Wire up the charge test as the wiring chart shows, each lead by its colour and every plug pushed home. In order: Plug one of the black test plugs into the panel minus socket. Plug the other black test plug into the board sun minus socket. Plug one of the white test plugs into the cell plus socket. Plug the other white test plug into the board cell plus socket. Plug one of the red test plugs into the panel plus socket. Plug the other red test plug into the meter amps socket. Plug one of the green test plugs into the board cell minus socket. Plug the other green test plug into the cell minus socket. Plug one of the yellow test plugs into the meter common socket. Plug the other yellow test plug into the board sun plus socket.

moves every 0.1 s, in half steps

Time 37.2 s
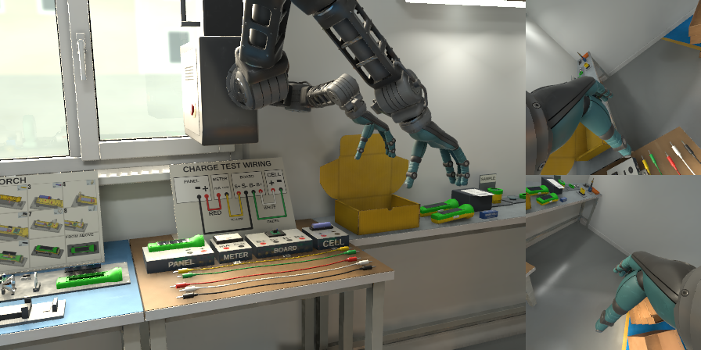C511 R590554503499600500596501529096t515488623i521606624m504606625r487607622e505446470 L584555608500600500405500470096t515512623i521394624m504394625r487393622e533515688

hold
R500496500 L500496500
R500484500e500486500 L500486500e500486500
R500470500e501472497 L500470500e500470500
R502456499e500456500 L500456500e500456500
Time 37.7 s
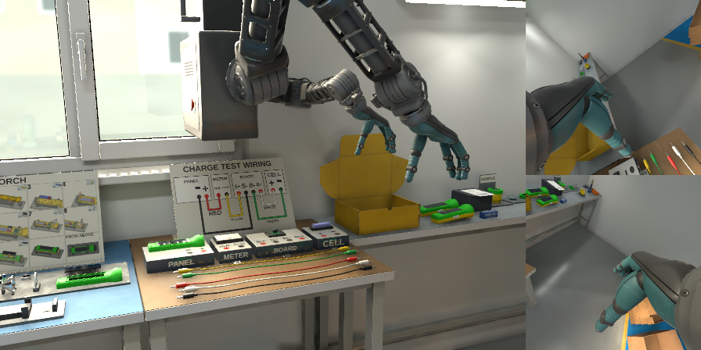C511 R590550503499600500596501529096t515488623i521606624m504606625r487607622e505443470 L584550608500600500405500470096t515512623i521394624m504394625r487393622e533511688

R502448499e500444512 L500448500e500452500
R500448500e499444514 L501448502e500454500
R500454500e499452507 L500454500e500458500
R500458500e501458502 L500458500e500460500
R500458500e500458500 L500458500e500458500
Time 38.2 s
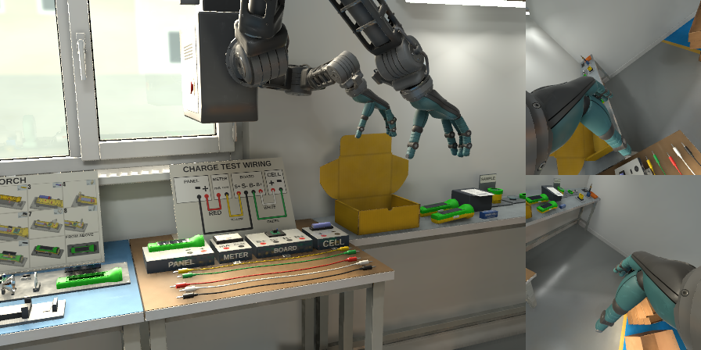C511 R591537503499600500596501529096t515488623i521606624m504606625r487607622e505430472 L584538608500600500405500470096t515512623i521394624m504394625r487393622e533500688

R500460500e502458499 L500460500e500458500
R500460500e502458499 L500460500e500458500
R499460498e500458500 L500460500e500458500
R500458500e500460500 L500460500e500460500
R500460500e499460498 L500460500e500460500
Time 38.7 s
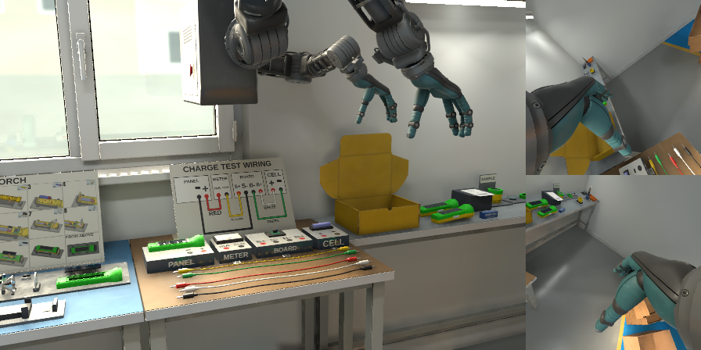C511 R591527503499600500596501529096t515488623i521606624m504606625r487607622e505419472 L584528608500600500405500470096t515512623i521394624m504394625r487393622e533489688

R500466500e501468490 L500466500e500462500
R500480500e502482483 L500478500e500470500
hold
L500500500
hold
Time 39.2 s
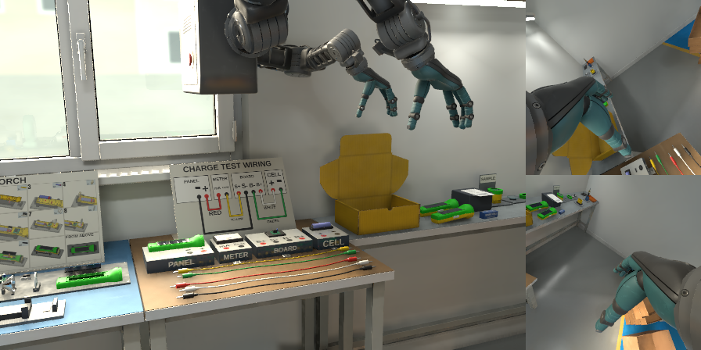C511 R591523503499600500596501529096t515488623i521606624m504606625r487607622e505415470 L584523608500600500405500470096t515512623i521394624m504394625r487393622e533483688

hold
hold
B500500499
B501500494
B501500488
B502500480
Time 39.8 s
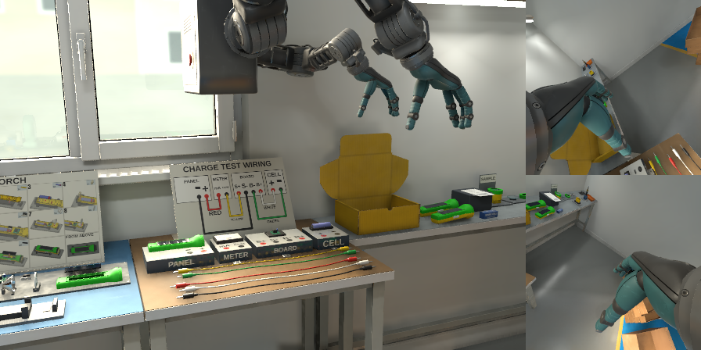C511 R589523500499600500596501526096t515488623i521606624m504606625r487607622e504414470 L585523606500600500404500472096t515512623i521394624m504394625r487393622e535483687

B503500473
L500500500 B504500466
B504501460
B505501453
B506501447
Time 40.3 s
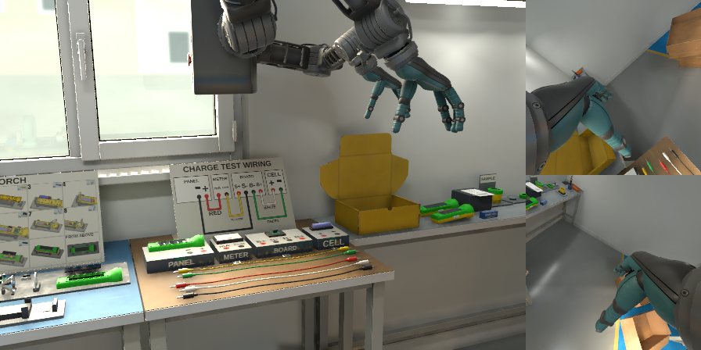C511 R579523488499600500599501514096t515488623i521606624m504606625r487607622e490414467 L588523593500600500401500484096t515512623i521394624m504394625r487393622e549483679

B507501442
B508501437
B508502432
B509503427
B509504423
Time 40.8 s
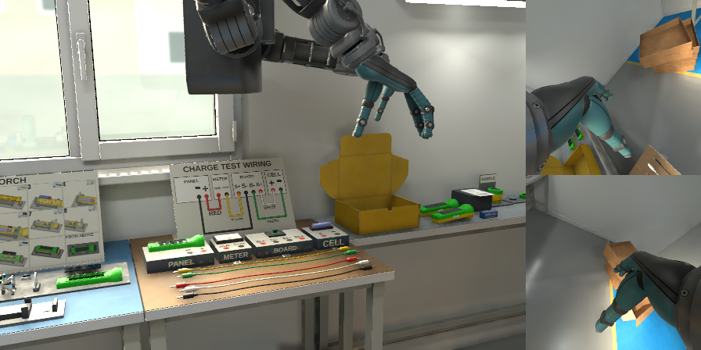C511 R554523465500600500599500488096t515488623i521606624m504606625r487607622e465414468 L590523564500600500401500511096t515512623i521394624m504394625r487393622e572483660

B510504420
B510505418
B510506416
B510507414
B510507412
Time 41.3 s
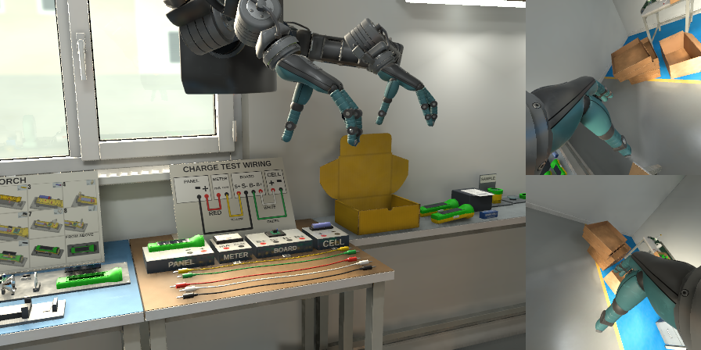C511 R518523449500600500591500459096t515488623i521606624m504606625r487607622e435415479 L583523533500600500408500540096t515512623i521394624m504394625r487393622e594483630

B509508412
B508508412
B508509413
B507509414
B506510417
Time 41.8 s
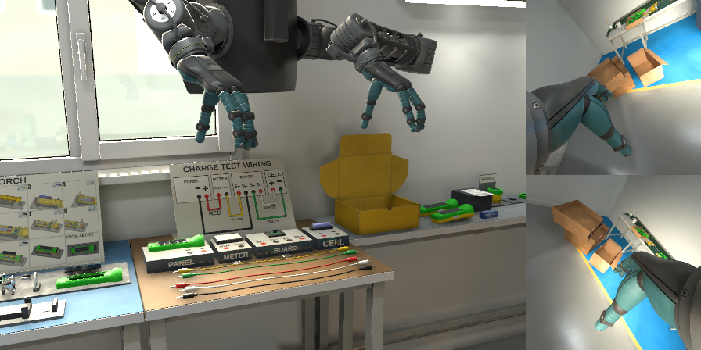C511 R478523448500600500573500432096t515488623i521606624m504606625r487607622e408414502 L565523506500600500426500567096t515512623i521394624m504394625r487393622e607483595

B506509419
B505509422
B504509426
B503508430
B502507435
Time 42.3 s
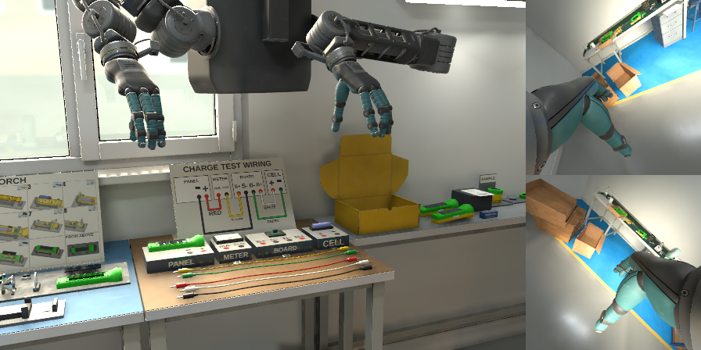C511 R447523456500600500554500416096t515488623i521606624m504606625r487607622e391415529 L546523492500600500445500583096t515512623i521394624m504394625r487393622e608483564

B501506440
B502506445
B501506451
B500505457
B500504463
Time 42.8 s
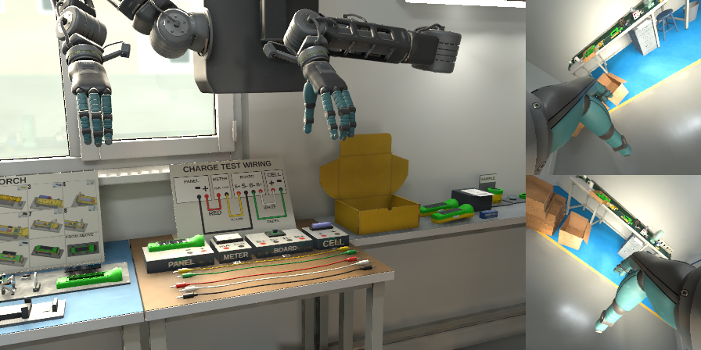C511 R422523471500600501536501407096t515488623i521606624m504606625r487607622e383414551 L527523485500600500463500593096t515512623i521394624m504394625r487393622e603483543

B501503470
B500502478
B500501485
B500501491
hold
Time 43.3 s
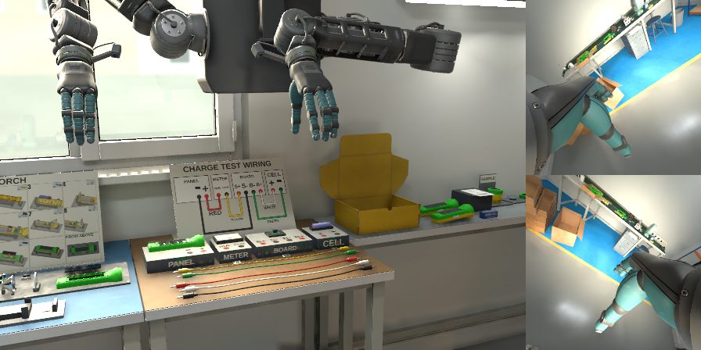C511 R415523475500600500530500405096t515488623i521606624m504606625r487607622e381414560 L521523483500600500469500595096t515512623i521394624m504394625r487393622e600483536

hold
hold
hold
Lm500501500
Li498500500m500515500r500508501
Li496500500m500547485r500538496
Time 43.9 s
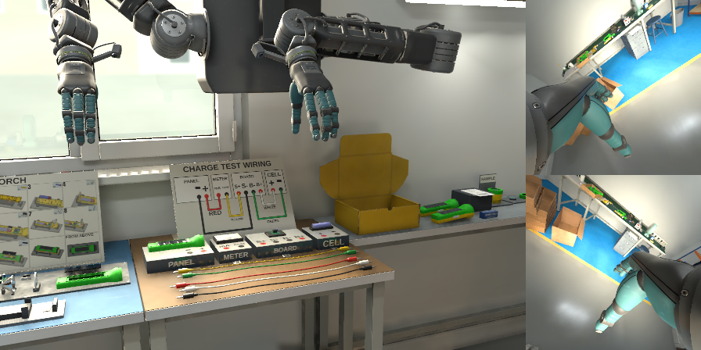C511 R415523475500600501530501405096t515488623i521606624m504606625r487607622e381414560 L521523483500600500469500595096t515512623i521394624m504398625r488395622e600483536

Li495500500m501554465r502562471
Lm502539454r502552450
Li498500500m502516466r503525455
Lr501504475
hold
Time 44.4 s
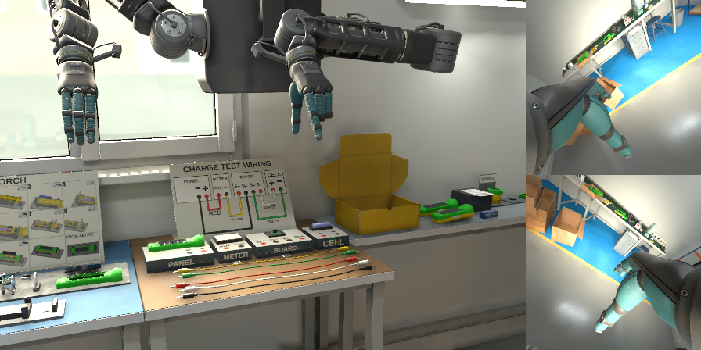C511 R415523475500600501530501405096t515488623i521606624m504606625r487607622e381414560 L521523483500600500469500595072t515512623i515395624m506456576r490461570e600483536

Lr500499496
Rm500499500
Ri498500500m500485500r500492501
Ri496500500m500453485r500462496
Ri495500500m501446465r502438471
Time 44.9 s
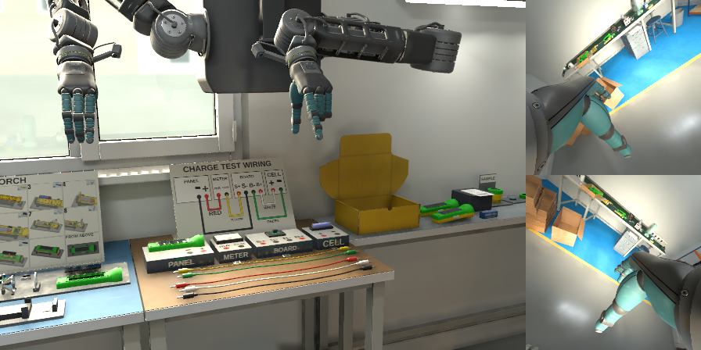C511 R415523475500600501530501405085t515488623i518605624m504570617r487578620e381414560 L521523483500600500469500595072t515512623i515394624m506457575r490460566e600483536

Rm502461454r503449450
Ri498500500m502484466r503475455
Rr501496475
hold
Rr500501496
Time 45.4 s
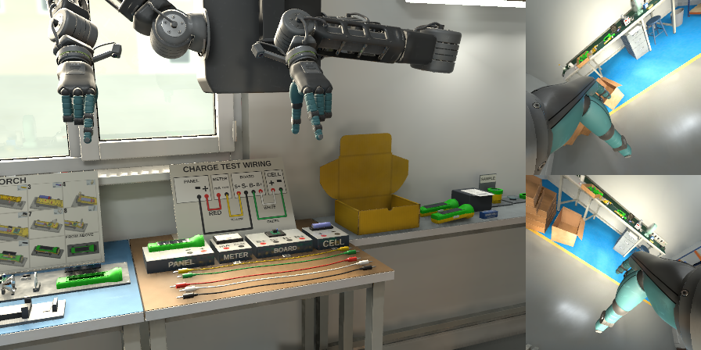C511 R415523475500600501530501405072t515488623i515606624m506544575r490540567e381414560 L521523483500600500469500595072t515512623i515394624m506457575r490460566e600483536

hold
L498500497498500501500
L496502493497502504500
L491504489494504506500
L488504482491506508500
L485504477490506510500
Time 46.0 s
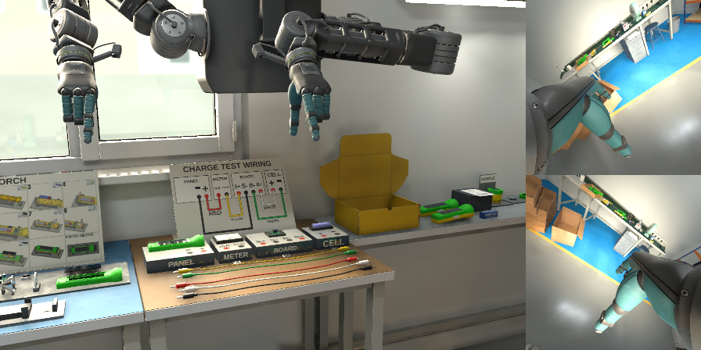C511 R415523475500600501530501405072t515488623i515606624m506543575r490540566e381414560 L519524480496600496471503596072t515512623i515394624m506457575r490460566e600484536

L483504473488508511500
L479502471484512513500
L475502468481514515500
L472502465479516516500e507514508
L469500465478518517500e509512509
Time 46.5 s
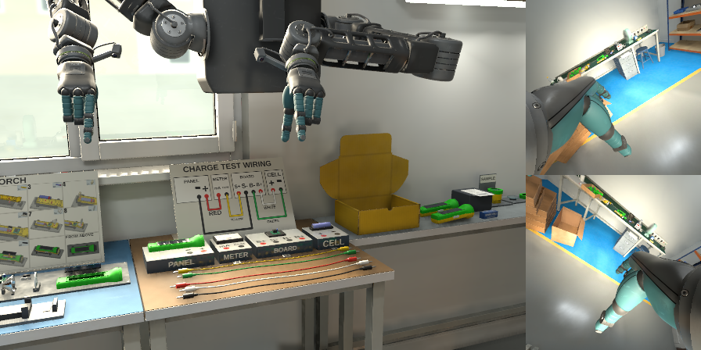C511 R415523475500600501530501405072t515488623i515606624m506543575r490540566e381414560 L513524472483597483481514597072t515512623i515394624m506457575r490460566e601487538

L467496466473520517500e510514510
L468494467470524517500e511516512
L467494473469528515500
L464492477468530513500
L462492485465534511500
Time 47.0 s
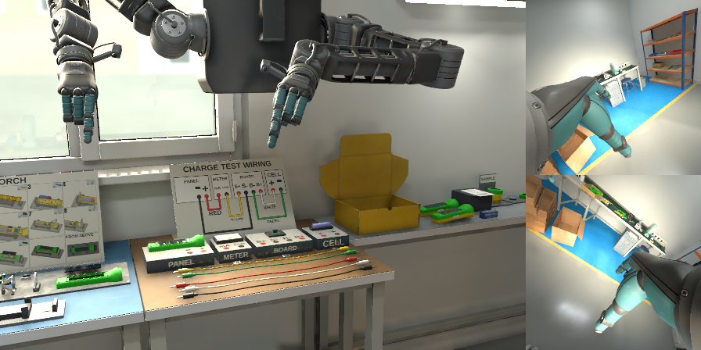C511 R415523475500600501530501405072t515488623i515606624m506543575r490540566e381414560 L503522463465587465499537593072t515512623i515394624m506457575r490460566e603492540

L462494494463538507500e511520515
L462498505463542503500e511518515
L460502518463546500500e512520516
L460512531464550497500e510522517
L464524546466554492500e510522517
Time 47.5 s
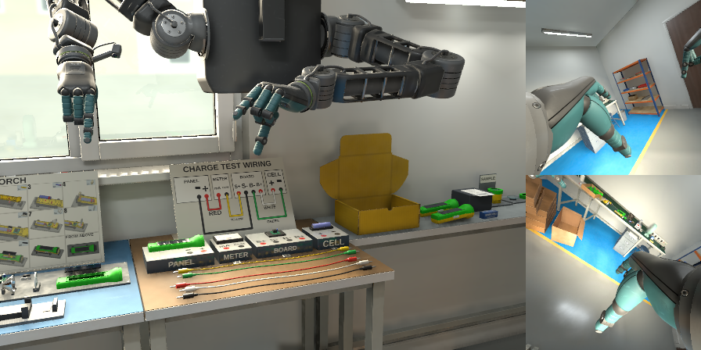C511 R415523475500600501530501405072t515488623i515606624m506543575r490540566e381414560 L492522465448573455532565569072t515512623i515394624m506457575r490460566e606497544

L469538559468556488500e511524519
L473550570469558485500e508524518
L481566581473560481500
L492578592476562477500
L505590598481564474500e509522520
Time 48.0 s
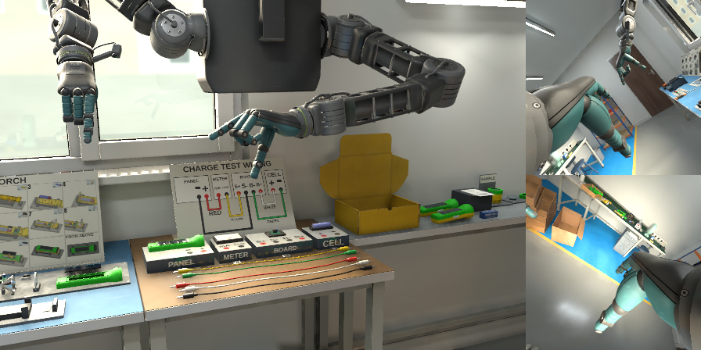C511 R415523475500600501530501405072t515488623i515606624m506543575r490540566e381414560 L485537485439572467568569523072t515512623i515394624m506457575r490460566e608502549

L519600604483564470500e509522520
L536610606488564466500e508518518
L550612605491562464500e507516517
L565614604496562463500e505516518
L581612599499560462500e505514518
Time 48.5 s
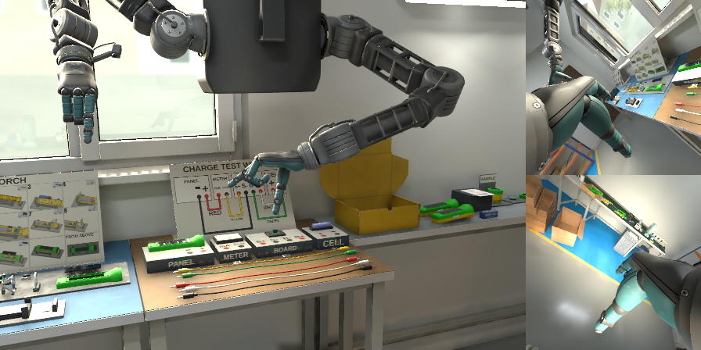C511 R415523475500600501530501405072t515488623i515606624m506543575r490540566e381414560 L496565513451586491585545472072t515512623i515394624m506457575r490460566e610508554

L593606592500558459500e506512515
L602598585502554458500e505512513
L608588579505552456500e503512514
L615576571508548457500e503512514
L615564562509546458500e502510512
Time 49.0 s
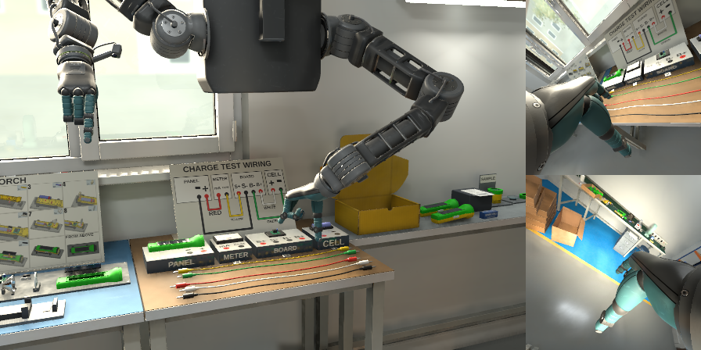C511 R415523476500600501530501405072t515488623i515606624m506543575r490540566e381414560 L521589535482598508574519436072t515512623i515394624m506457575r490460566e612511559

L613552554509542458500e501510511
L608540545510538460500e501510511
L604530538511534462500e501510511
L595522531510530465500e501508511
L584514527509526467500e500506509
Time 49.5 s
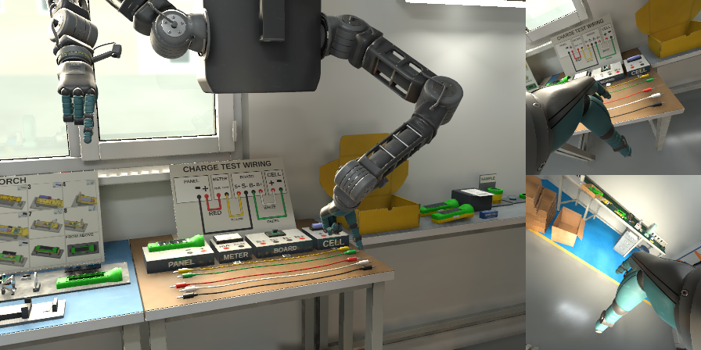C511 R415523475500600501530501405072t515488623i515606624m506543575r490540566e381414560 L554601549524596517550503413072t515512623i515394624m506457575r490460566e613513563

L573508521509522472500e501506506
L562504516507520476500e501506506
L552500512506516478500e501504506
L540498510505512484500e500502504
L531500506504508486500e499502503
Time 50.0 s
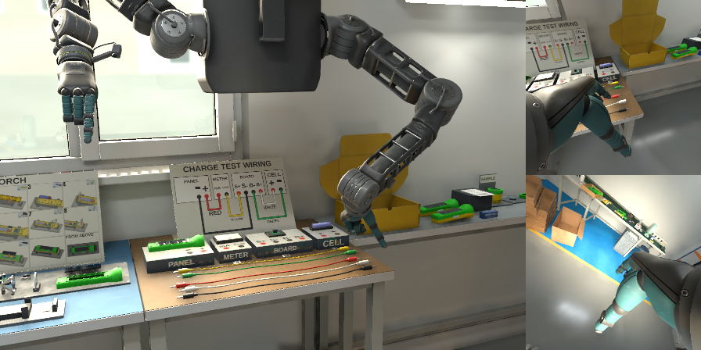C511 R415523476500600501530501405072t515488623i515606624m506543575r490540566e381414560 L570602553546587517535500406072t515512623i515394624m506457575r490460566e613515565

L521500504502506492500e499504503
hold
L503498501
L500498500502500499500
hold
